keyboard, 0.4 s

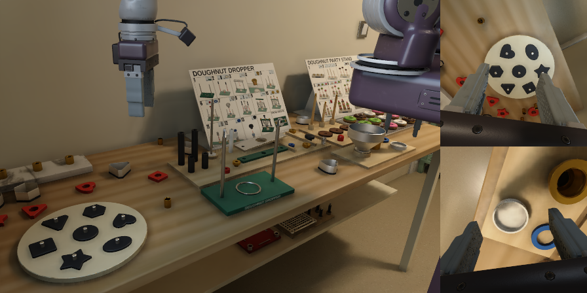R 678 401 1170, -1 100 -1, -93 0 37, 85. L -146 183 640, -1 100 0, -7 0 -100, 61. Base. Camera 480, 1 38 92, 100 -3 0

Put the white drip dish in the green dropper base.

R> d10 f38 w7 e1 x11
